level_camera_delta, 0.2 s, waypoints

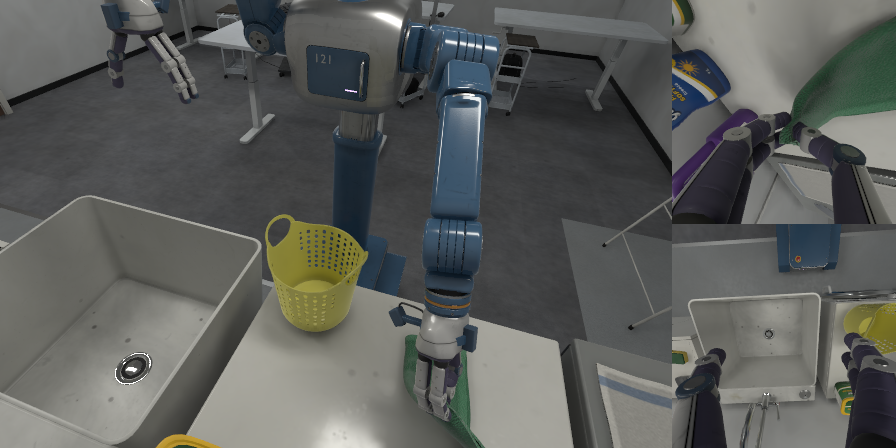R -315 258 651, 0 100 0, 95 0 -31, 126, tips 0 -75 146, 12 74 147, -12 74 147. L 165 536 225, 1 86 -51, 67 38 65, 0, tips 0 15 145, 12 0 147, -12 0 147. Camera 650, 2 66 75, 100 -4 0

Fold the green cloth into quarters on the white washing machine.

R500500500500500500500 L498509487493499502500t500486494i500510495m500510495
